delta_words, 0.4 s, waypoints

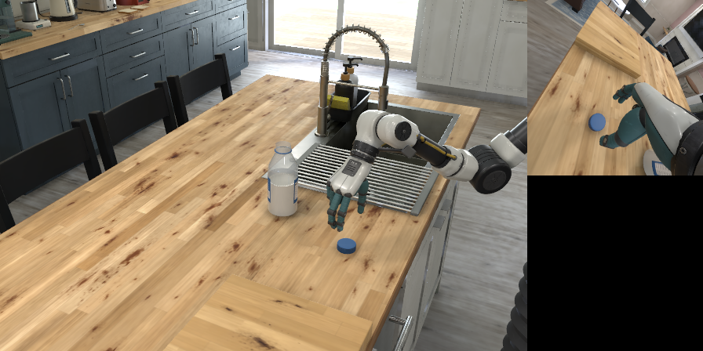R 199 696 1079, 0 100 0, -68 0 -73, 80, tips 15 -1 124, 24 94 125, 6 94 125, -10 40 66, -22 39 59. Camera 1710, 0 48 88, 100 1 0

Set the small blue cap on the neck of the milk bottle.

R right 1 down 14 cw 1 close 20t500507500i500493500m500493500r500500500l500500500
